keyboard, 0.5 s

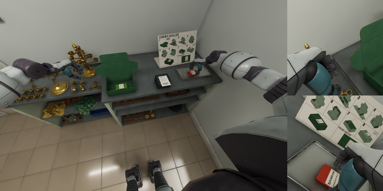R 500 652 733, 1 100 -4, -28 4 96, 69, tips 21 13 153, 29 104 155, 6 102 155. L -470 496 516, 26 95 18, 2 18 -98, 26, tips 22 -35 153, 30 -81 155, 6 -81 155. Base. Camera 694, 0 83 56, 100 0 0

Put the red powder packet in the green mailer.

R> r1 x1 L> x1
